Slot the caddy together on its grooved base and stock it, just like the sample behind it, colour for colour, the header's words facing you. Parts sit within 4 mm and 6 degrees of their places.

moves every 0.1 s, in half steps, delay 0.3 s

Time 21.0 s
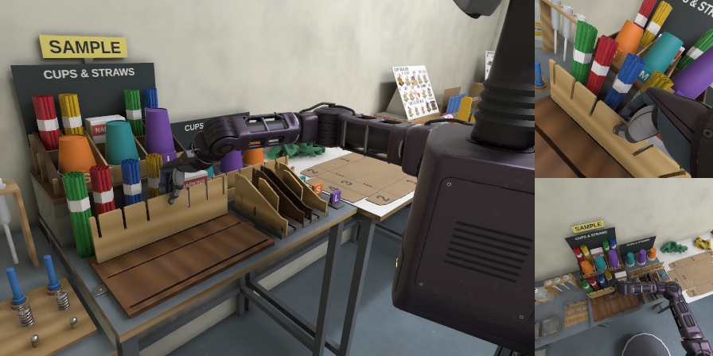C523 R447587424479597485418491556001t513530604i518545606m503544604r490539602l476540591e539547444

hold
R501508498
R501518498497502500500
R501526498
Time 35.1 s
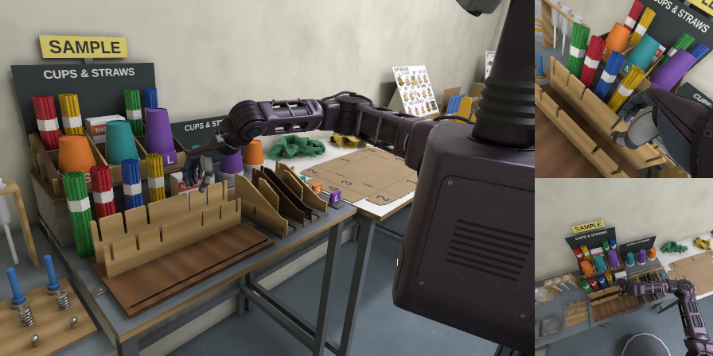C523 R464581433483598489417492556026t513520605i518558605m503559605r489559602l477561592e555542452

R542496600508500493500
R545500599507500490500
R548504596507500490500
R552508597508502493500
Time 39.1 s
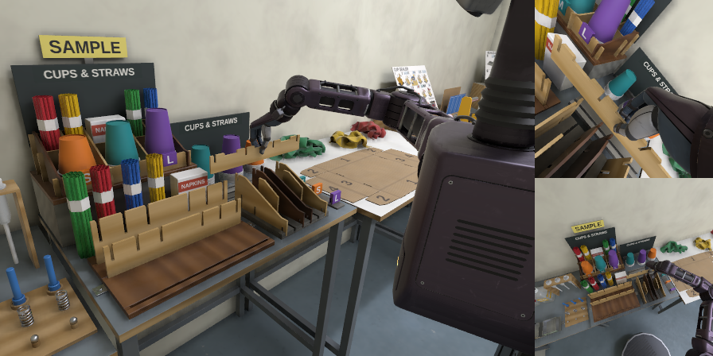C523 R497575471499600503417497555001t513533605i518547606m503545605r490542602l476542592e584539457

R473520389e450488497
R472520391e442474494
R469522391500500500500e433462489
R469524391e422452481
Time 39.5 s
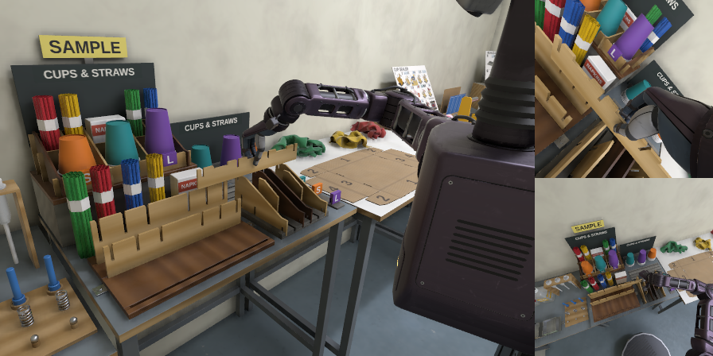C523 R493577451499600502417498555001t513533605i518547606m503545605r490542602l476542592e576538456

R468526393e412450471
R468526393e405448460
R470528394e401450448
R469534396e397452434
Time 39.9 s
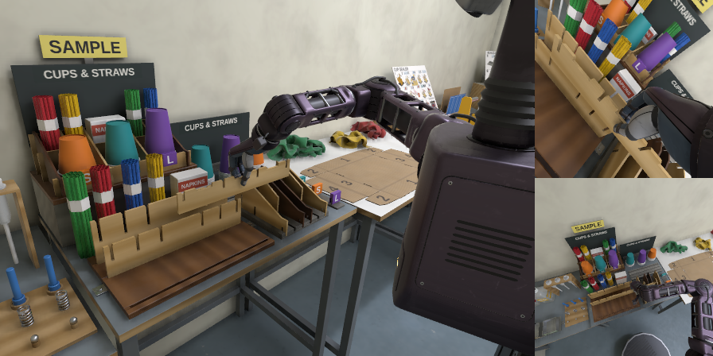C523 R486582429499600503417497555001t513533605i518547606m503545605r490542602l476542592e560529452

R469544401t501510497i499493498r500499500e399468428
R472552408e406484426
R477558425e422510438
R485558451e446528459
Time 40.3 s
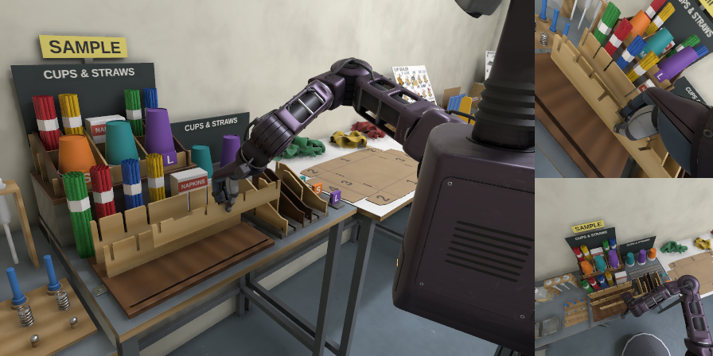C523 R480589408499600503417497555001t513533605i518547606m503545605r490542602l476542592e539520440

R494546475
hold
hold
R501498498
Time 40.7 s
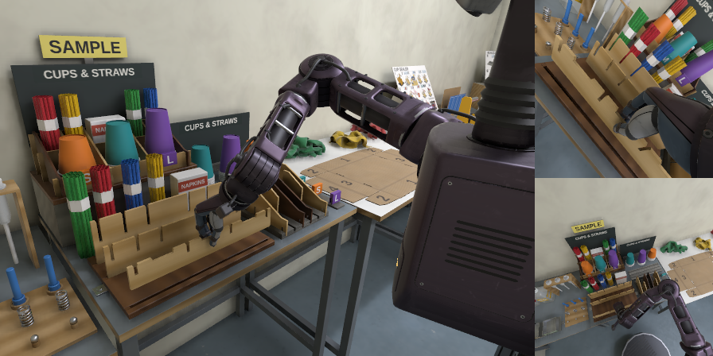C523 R475601395499600503417498555001t514533605i517547606m503545605r490542602l476542592e526524431

hold
hold
hold
hold
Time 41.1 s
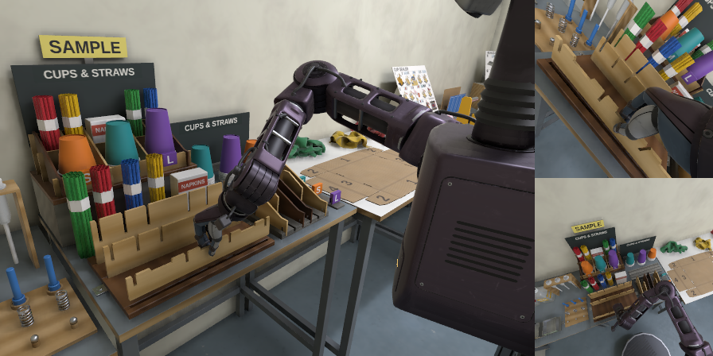C523 R475603395499600502417498555001t514533605i517547606m503545605r490542602l476542592e526525431

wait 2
R501508498500498503500
R501516498
R501524498500498503500
R500528497
R500520497
hold
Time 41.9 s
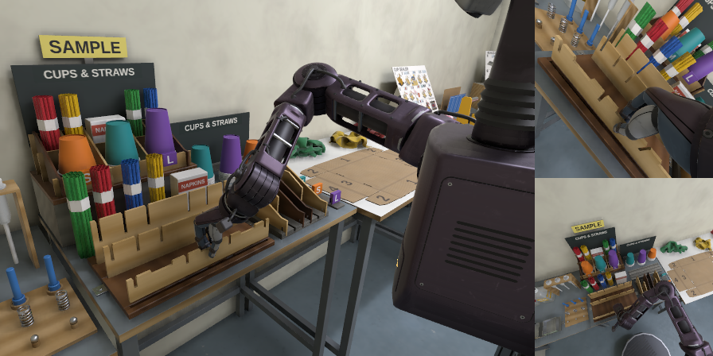C523 R475605395498600502416497555001t514533605i517547606m503545605r490542602l476542592e526527431

hold
Rt500507497i500495498
R501498498t500502499i500498499m500499499r500499500
R501496498t500499500i500501500m500501500r500501500l500501500
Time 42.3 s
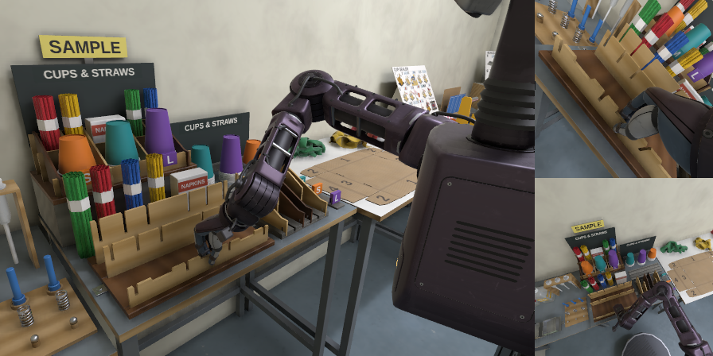C523 R475608395497600503416496554001t514533605i517547606m503545605r490542602l476542592e525529431

R501492498t500497500i500503500m500504500r500504500l500504500
R500472497t500496500i500505500m500506500r500506500l500504500
R501448498501498498500t500488499i500512499m500511500r500512500l500515500e513458500
R505430504506486499500t499490500i500509500m500510501l500512500e527442508
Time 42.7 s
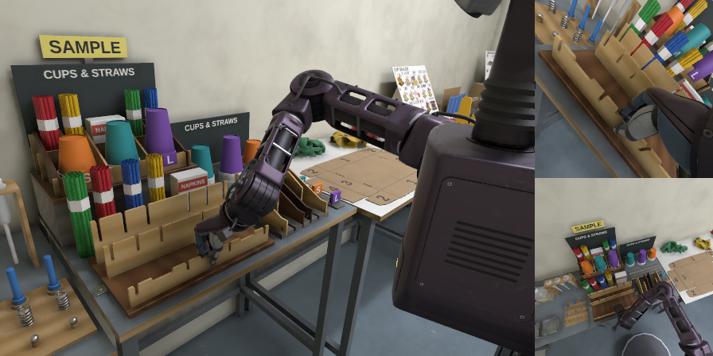C523 R475608395497600503416496554004t514531605i518548606m503546605r489542602l476543592e525529431

R509424512510472500500r500508500e542438517
R516436525511464498500i500501500r500506500l501506500e555448527
R522450537511462498500
R525466547511462498500m500501500
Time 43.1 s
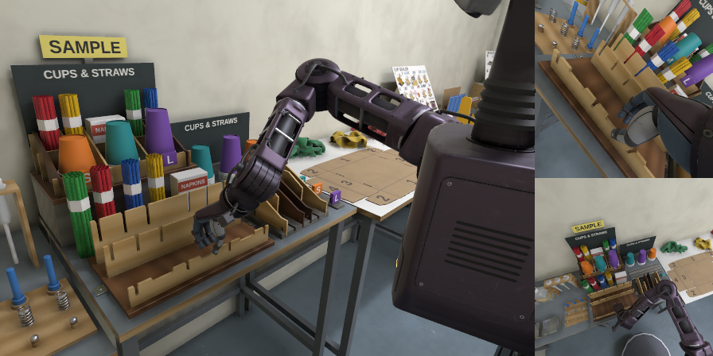C523 R476597396497600505413495549024t513521605i518559605m503557605r489554602l476556592e530519433

R525478549514462498500r500501500e576504552
R527486548514464498500e573520550
R526492545513464500500e574530548
R526492545513462500500e578536546
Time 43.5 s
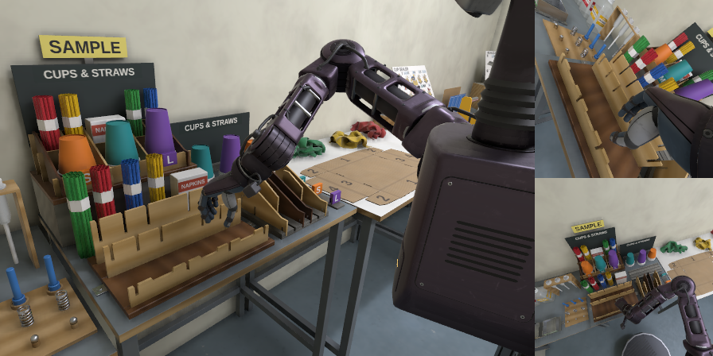C523 R481587406495599513402493520027t512519605i518559605m503559605r489559602l477561592e545514441

R525494547512462497500e577532538
R523494545512462497500e574532531
R525494544513462500500e572526524
R525496544513464500500e570526520
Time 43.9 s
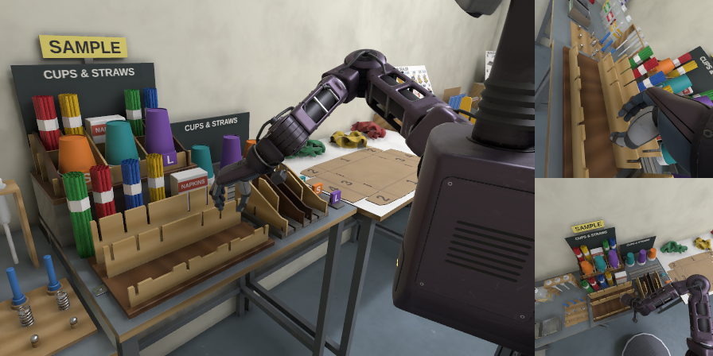C523 R485586414492598519400493497027t512519605i518559605m503559605r489559602l477561592e560520450

R525496547514464498500e566522515
R525498547514462498500e562528512
R525496547514462498500e557522508
R525498547514462498500e549522505
